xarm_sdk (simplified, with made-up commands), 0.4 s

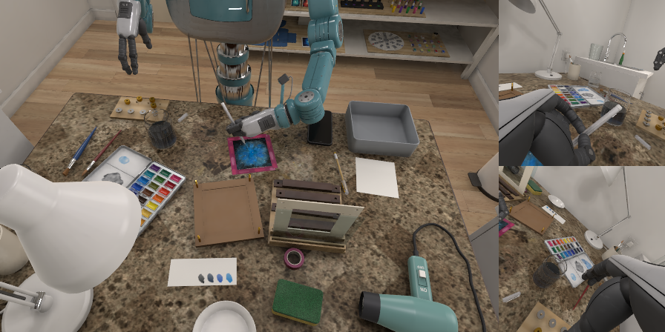R 375 -169 201, -2 0 -100, 100 0 -2, 96, tips 15 -12 123, 21 106 124, 4 106 125. L 463 100 70, -34 -76 -56, -87 47 -11, 0, tips 18 -37 106, 19 -53 108, 7 -45 63. Base. Camera 1044 256 672, -59 -11 -80, -18 98 0
right.set_servo_cartesian([375.3, -168.7, 201.3, -178.9, -0.1, 90.1])
right.set_gripper_position(850)
right.move_thumb(15.0, -12.0, 123.1)
right.move_index(21.2, 105.6, 124.3)
right.move_middle(4.0, 106.3, 125.3)
left.set_servo_cartesian([463.2, 100.3, 70.3, -168.6, -55.4, -127.8])
left.set_gripper_position(0)
left.move_thumb(17.8, -37.1, 106.1)
left.move_index(19.1, -53.2, 108.1)
left.move_middle(6.8, -45.0, 62.9)
base.move(0.0, 0.0, 0.0)

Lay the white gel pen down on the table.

right.set_servo_cartesian([375.4, -168.6, 201.2, -178.9, -0.1, 90.1])
left.set_servo_cartesian([483.4, 63.6, 47.3, -169.5, -29.4, -148.4])
left.set_gripper_position(4)
left.move_thumb(19.8, -52.5, 98.3)
left.move_index(23.0, -35.8, 93.5)
left.move_middle(6.8, -45.0, 62.8)
